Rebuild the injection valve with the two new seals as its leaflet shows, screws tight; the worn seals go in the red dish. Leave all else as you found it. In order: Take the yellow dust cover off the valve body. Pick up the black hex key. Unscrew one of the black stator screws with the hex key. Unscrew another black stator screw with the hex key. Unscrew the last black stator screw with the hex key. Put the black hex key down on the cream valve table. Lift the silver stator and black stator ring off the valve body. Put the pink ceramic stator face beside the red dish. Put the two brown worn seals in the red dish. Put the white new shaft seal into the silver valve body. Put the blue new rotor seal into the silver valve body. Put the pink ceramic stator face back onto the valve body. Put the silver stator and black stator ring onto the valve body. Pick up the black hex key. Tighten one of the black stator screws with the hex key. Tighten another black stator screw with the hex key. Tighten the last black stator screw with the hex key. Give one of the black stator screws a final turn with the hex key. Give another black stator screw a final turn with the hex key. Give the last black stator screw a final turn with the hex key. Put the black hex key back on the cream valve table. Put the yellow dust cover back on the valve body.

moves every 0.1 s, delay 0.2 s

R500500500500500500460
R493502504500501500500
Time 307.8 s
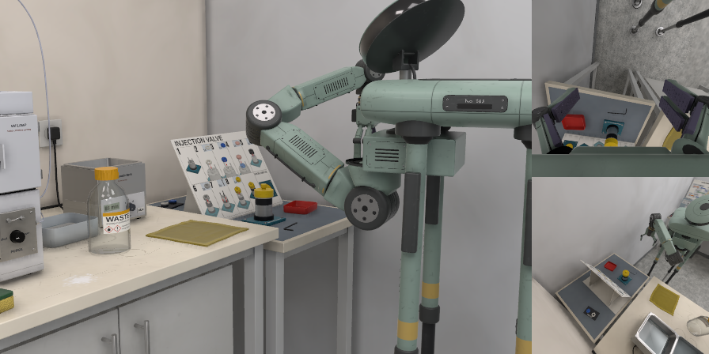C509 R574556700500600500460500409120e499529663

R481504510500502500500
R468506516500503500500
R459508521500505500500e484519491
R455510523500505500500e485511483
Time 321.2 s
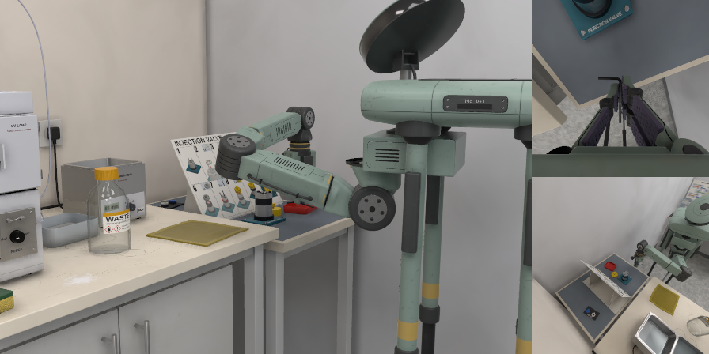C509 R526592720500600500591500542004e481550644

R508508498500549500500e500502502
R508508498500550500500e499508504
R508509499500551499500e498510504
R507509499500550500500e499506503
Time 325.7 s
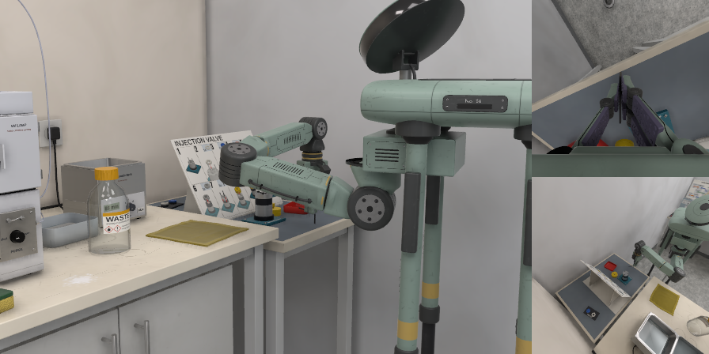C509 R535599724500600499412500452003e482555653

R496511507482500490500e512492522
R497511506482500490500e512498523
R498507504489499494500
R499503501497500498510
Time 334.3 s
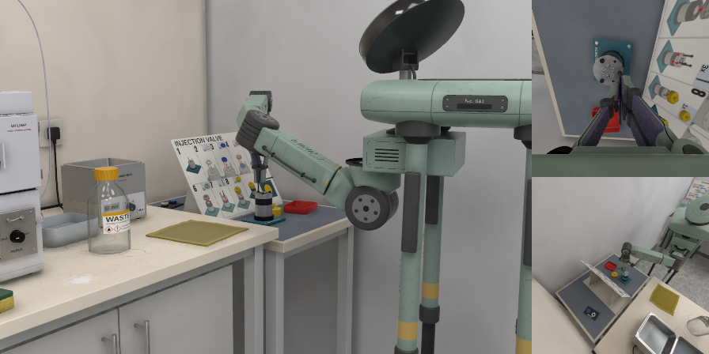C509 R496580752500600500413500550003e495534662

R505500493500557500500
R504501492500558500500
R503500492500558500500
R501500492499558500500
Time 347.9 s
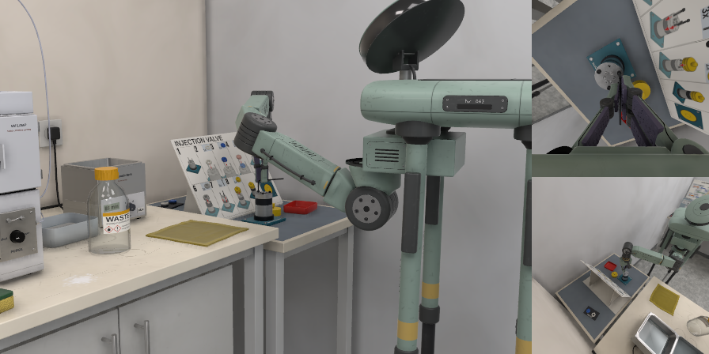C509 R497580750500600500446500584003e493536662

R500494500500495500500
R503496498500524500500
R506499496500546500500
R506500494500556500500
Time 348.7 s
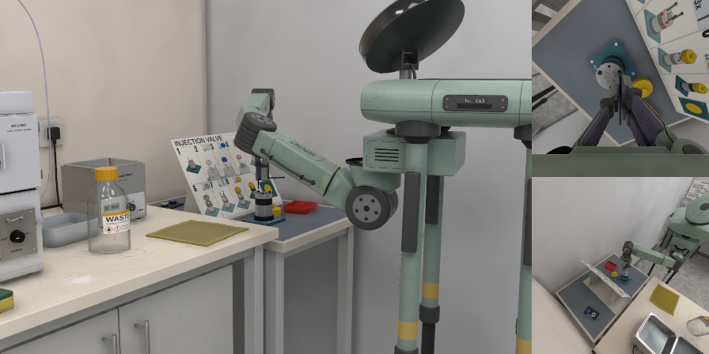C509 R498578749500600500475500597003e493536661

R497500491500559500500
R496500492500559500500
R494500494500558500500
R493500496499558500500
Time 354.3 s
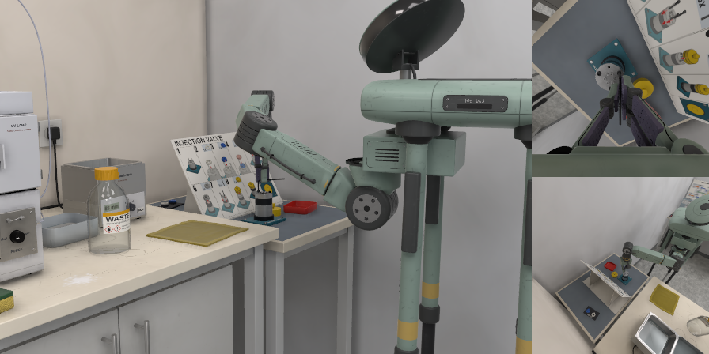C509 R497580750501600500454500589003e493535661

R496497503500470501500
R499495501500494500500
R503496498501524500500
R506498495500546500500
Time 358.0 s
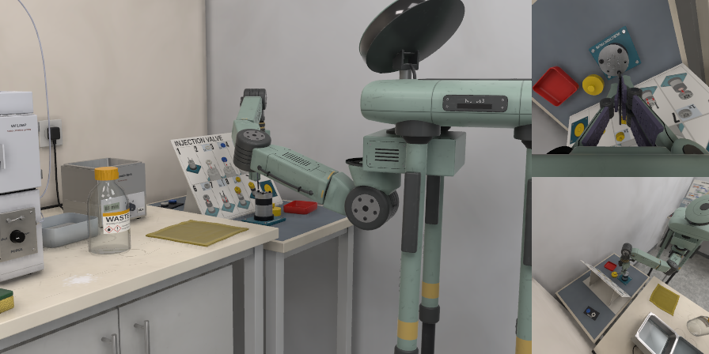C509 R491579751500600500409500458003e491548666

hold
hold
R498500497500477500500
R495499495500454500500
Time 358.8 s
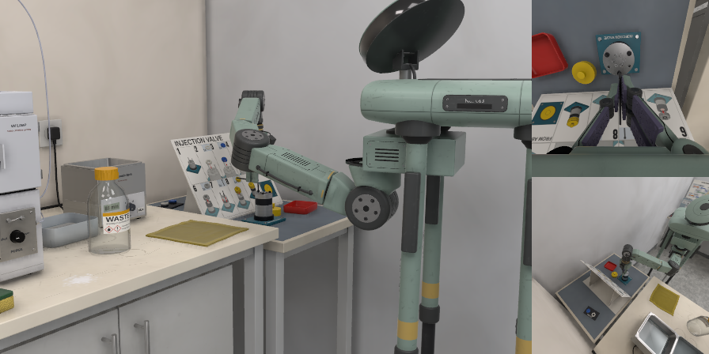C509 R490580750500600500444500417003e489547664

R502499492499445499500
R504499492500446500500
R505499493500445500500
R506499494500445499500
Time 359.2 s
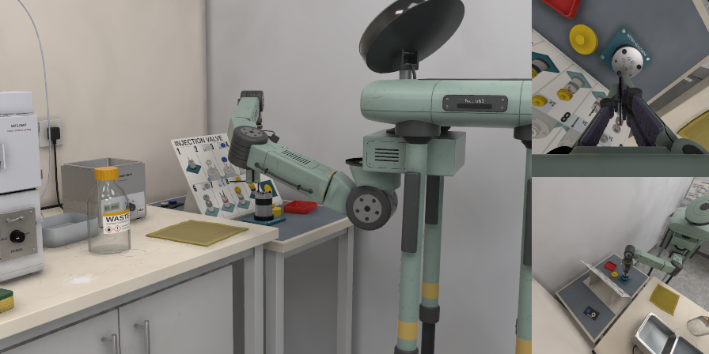C509 R490580746500600500532500405003e488543658

R508499496500445499500
R508499497500445500500
R509499499500445500500
R508499501500445499500
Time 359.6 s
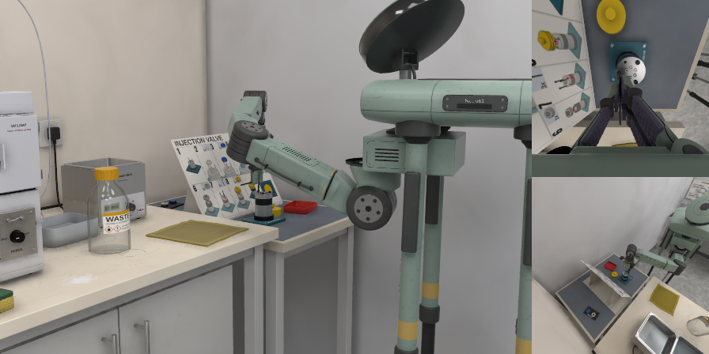C509 R492580743500600500591500459003e488539655

R508499503500444499500
R508499504500444500500e503498504
R507499506500445500500e502502505
R506500507501444500500e504497505
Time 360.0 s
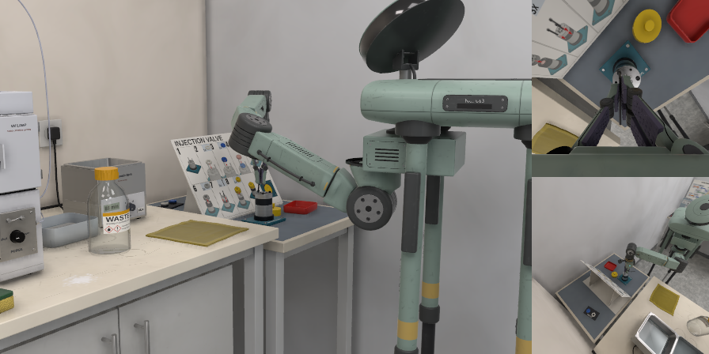C509 R496580744500600499596500529003e490535655

R504500507501446500500e502501506
R502500508501445500500e502502507
R500500508500445499500e505498507
R499500508500445500500e503502508
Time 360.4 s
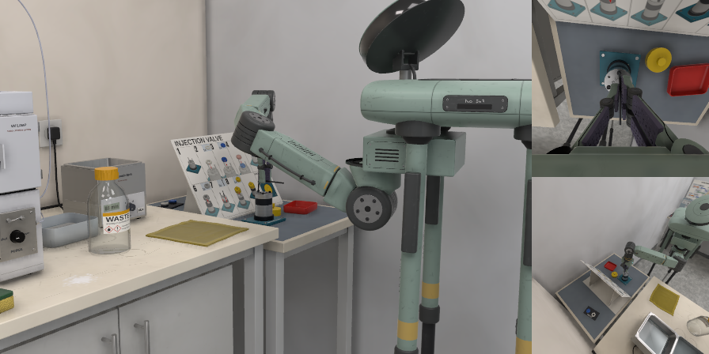C509 R498580746500600500543500590003e492536658

R497500508500446501500e502503507
R496500507501446500500
R494500506501445500500
R494499505500448500500
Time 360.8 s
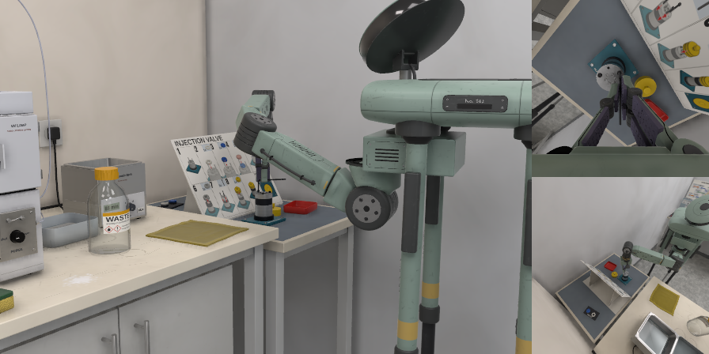C509 R497580750500600500455500589003e494536662

R496495503500469500500
R499493500500494500500
R505495498500524500500
R509498496500546500500
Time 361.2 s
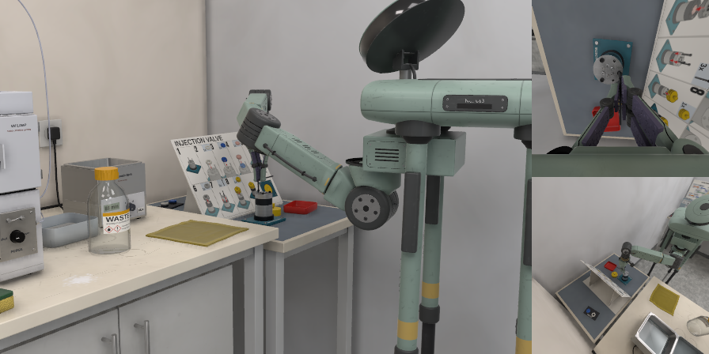C509 R496578752500600500414500551003e496533663

R510500493500556501500
R508500491500557500500
R507500491500557500500
R505500492500557500500
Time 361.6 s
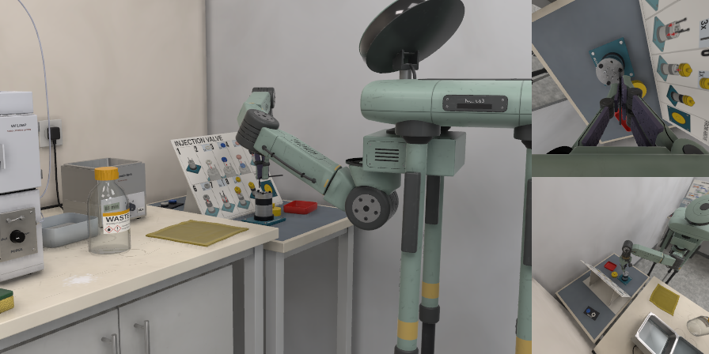C509 R499577750500600500453500589003e494534661

R503501491499558500500
R502500491499558500500
R500500492500556500500
R499500493500557500500
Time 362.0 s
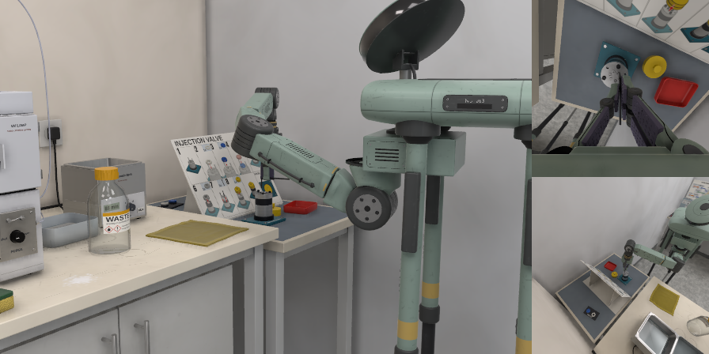C509 R501577746500600500536500593003e491538659

R497500495500557500500
R496500496499558500500
R495500498499558500500
R496500499500558500500
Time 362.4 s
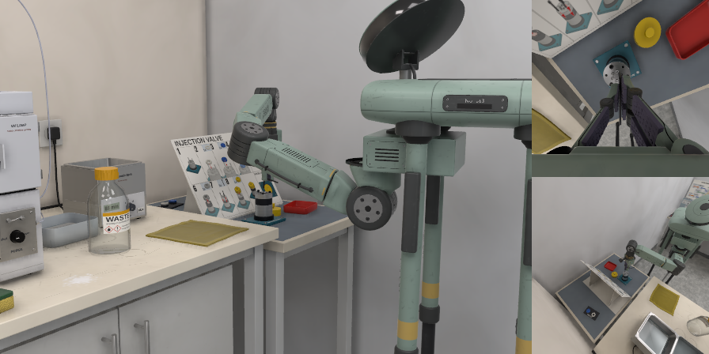C509 R500577743500600500597500525003e488543657

R496500501500558500500e500502501
R496500503500558500500e502496501
R497500505500556500500e502499504
R498500506500558500500
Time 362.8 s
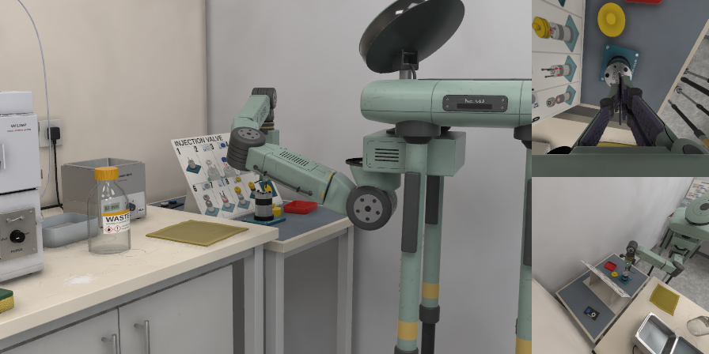C509 R498577743500600500587500451003e487545658

R500501507500558500500e503500505
R501500508500557500500e505496505
R503499508500556500500e504501507
R504500508500554500500e503505509
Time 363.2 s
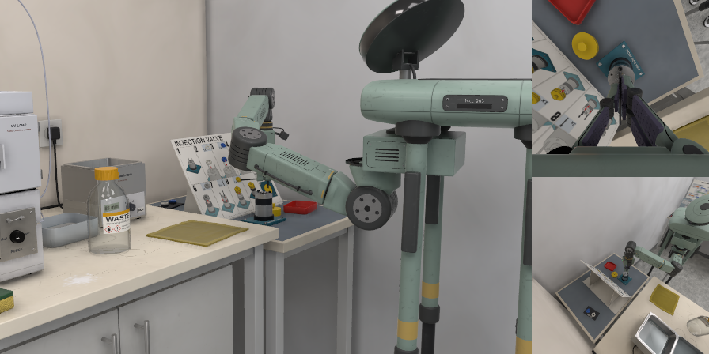C509 R497578745500600500520500402003e488545660

R503503506500539500500
R502505503500523500500
R501503501500510500500
R500501500
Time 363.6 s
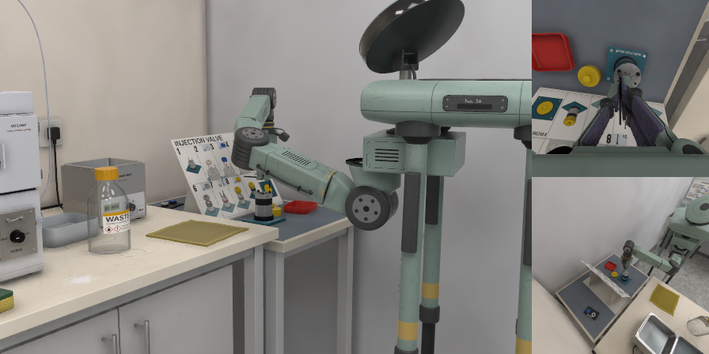C509 R499578749500600500446500416003e490547664

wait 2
R500501500
R500502500
R500503500
R500504500
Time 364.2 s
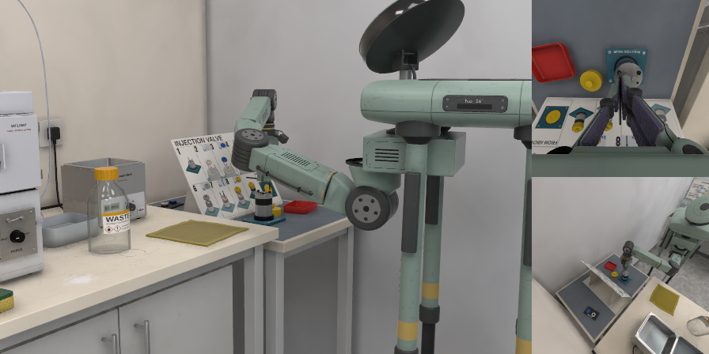C509 R499579749500600500442500419003e490547664

R500503500
R500502500500501500500
hold
R500502500500500500500
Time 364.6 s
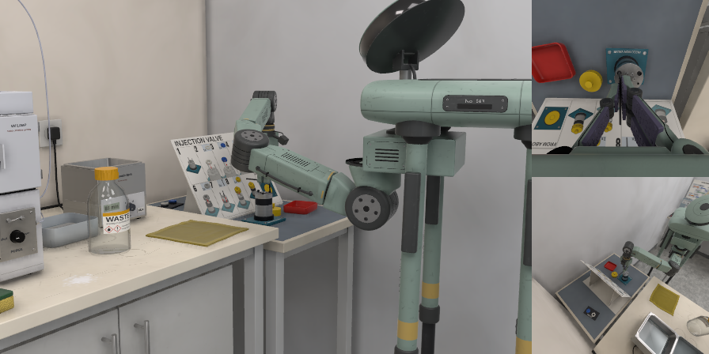C509 R499580749500600500442500418003e489547664

hold
R500499500
R500497500
R500499500
R500503500
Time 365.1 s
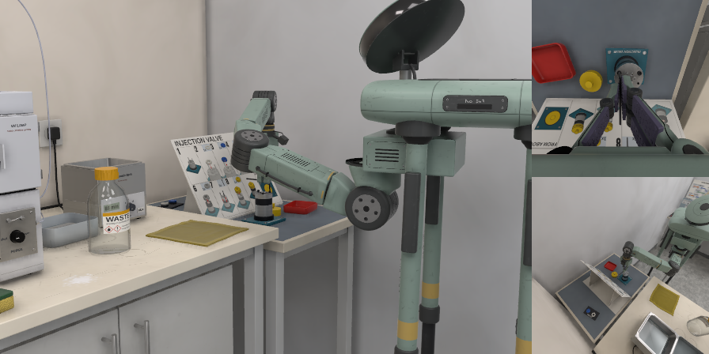C509 R499580749500600500442500419003e489547664

hold
hold
hold
hold
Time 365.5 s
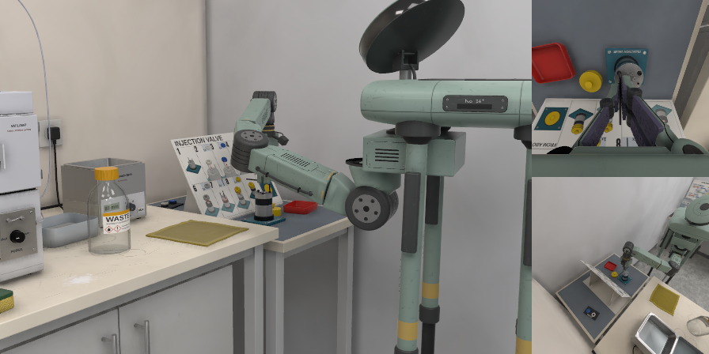C509 R499580749500600500442500419003e489548664

R499500497500476500500
R498500493500451500500
R500499491500441500500
R501499491500442500500
R504499492500441500500
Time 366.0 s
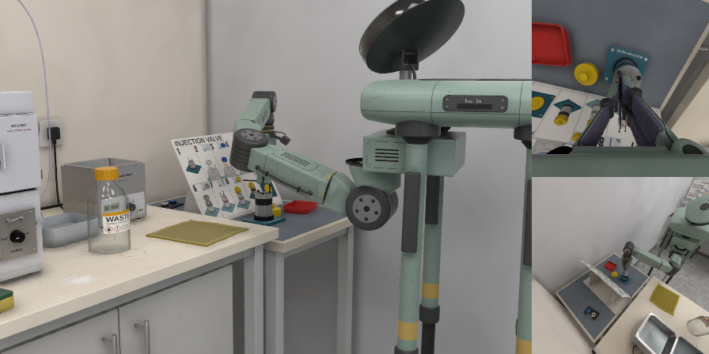C509 R499580747500600500474500404003e489546662

R505499492500440500500
R507499494500440499500
R508499495500440499500
R509499498500441499500
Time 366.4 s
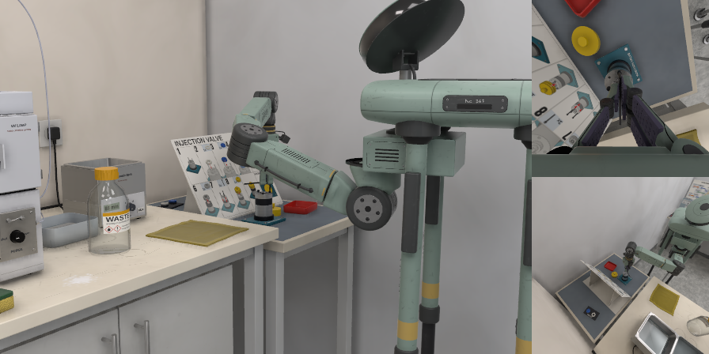C509 R500580744499600500556501417003e488542657

R509499499500441499500
R509499502500441500500e503495501
R509499504500440500500e502499502
R508500505501442500500e502499504
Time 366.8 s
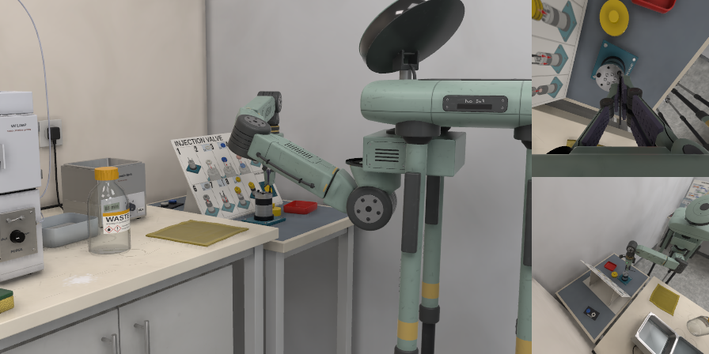C509 R503580742500600500600500491003e490537655

R506500507501442500500e502501505
R505500508501441500500e504498506
R503500509501441500500e502503507
R501500509501441500500e503501507
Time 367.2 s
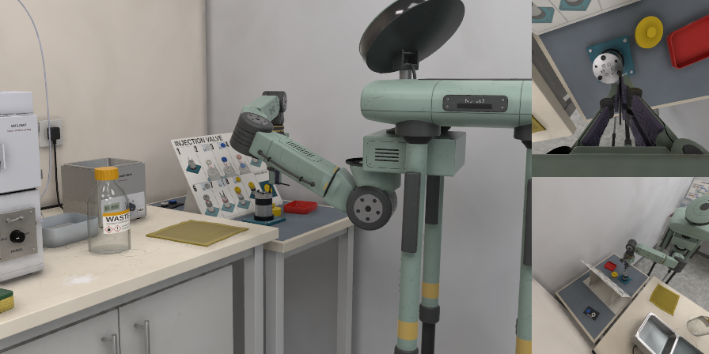C509 R507580744500600499571500571003e491536657

R499500509500441500500e503502507
R497500509500440500500e503502508
R495500508501442500500e504497505
R494500507501440500500e506491502
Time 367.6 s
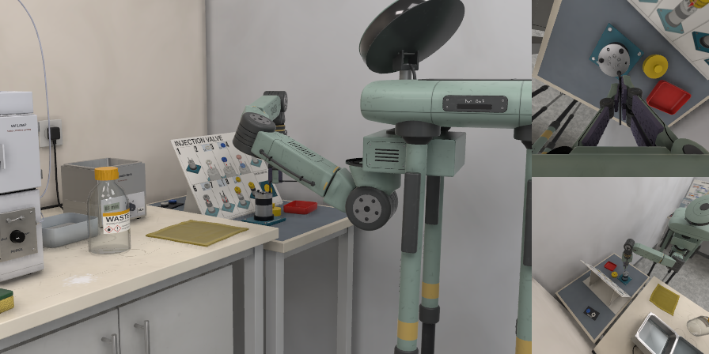C509 R507580748500600500490500599003e492536660

R494499505500446501500e506491501
R496497503500467501500e505493502
R499494501500494501500
R503495498500524500500
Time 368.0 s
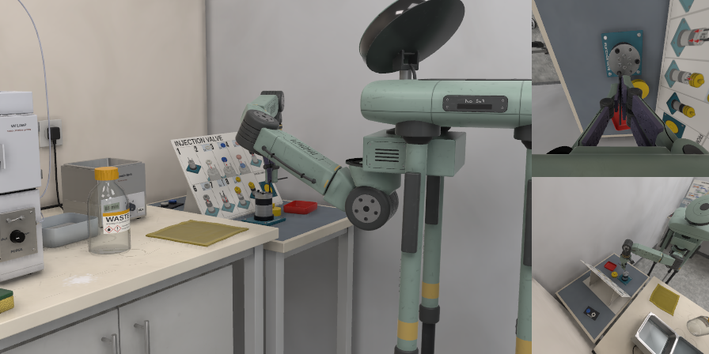C509 R505580751500600500419500558003e495534662

R506498495500546500500
R506501493500555500500
R505501492500558500500
R503500492500558500500
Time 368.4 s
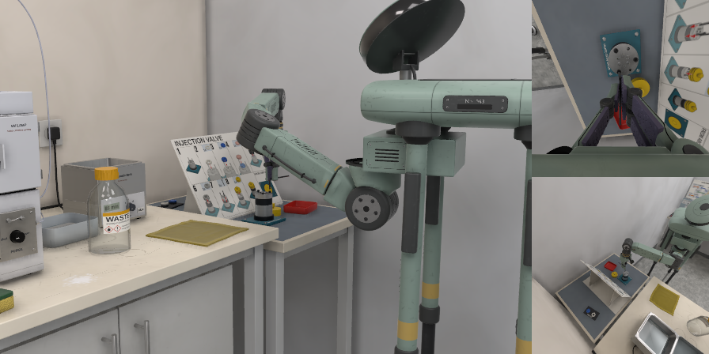C509 R506578750500600500436500577003e494535662

R501500492500559500500
R499500492499558500500
R497500492499558500500
R496500492499558500500
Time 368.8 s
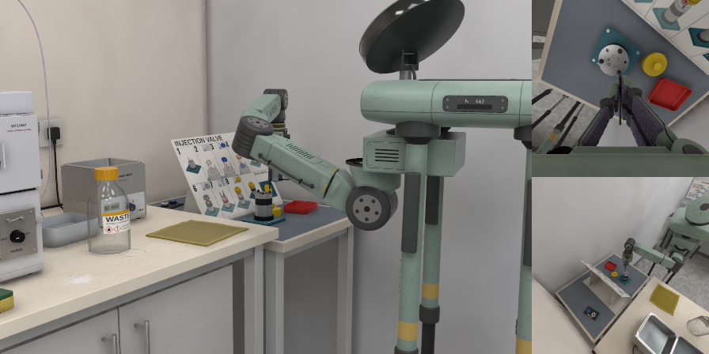C509 R507579746500600501517499599003e491539660

R495500493500558500500
R493500495500557500500
R492500497500558500500
R492500499500558500500e499499497
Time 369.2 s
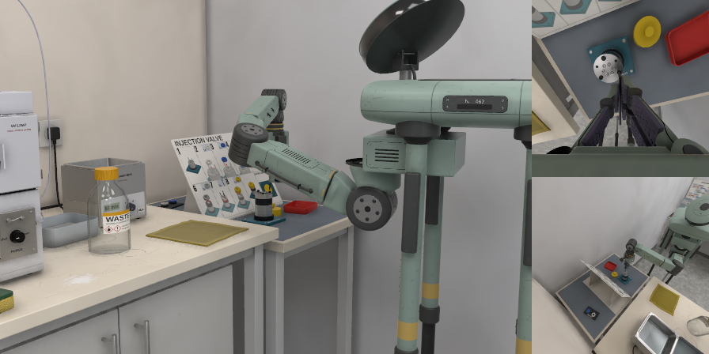C509 R506579743500600500586500551003e488543658

R491500500500559500500e500496497
R491500502500559500500
R492501504500559500500e500505504
R493501506500559500500e503497503
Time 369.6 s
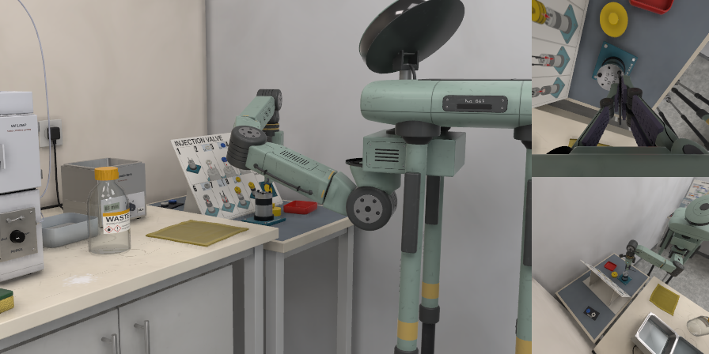C509 R502578742500600500591500458003e487545658

R495499506500559500500e503498505
R497499507500558500500
R498501509500559501500e504499507
R500501509500559501500e505495506
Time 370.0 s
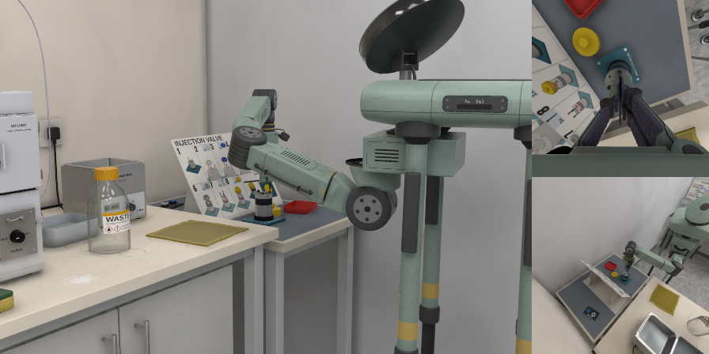C509 R499578745500600500537500407003e488545659

R501499508500558500500e504500507
R503499508500559500500
R504500508500556500500
R504500505500540500500
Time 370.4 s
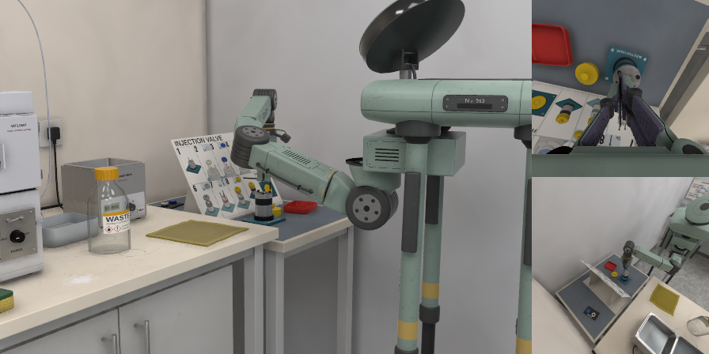C509 R499579749500600500443500418003e490546664

R503500502500524500500
R501500501500510500500
hold
R500500500
